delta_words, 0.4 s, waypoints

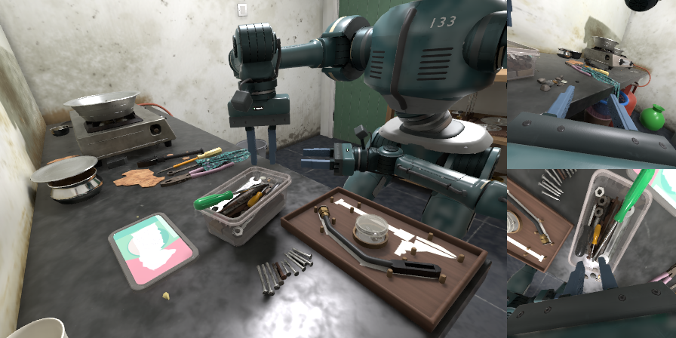R 1 211 481, 0 100 0, -100 0 10, 26. L 121 299 658, -97 0 25, 25 -1 97, 62. Base. Camera 330, -4 44 90, 100 9 0

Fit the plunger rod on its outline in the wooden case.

R left 96 down 9 away 106 cw 26 L right 0 B500500500
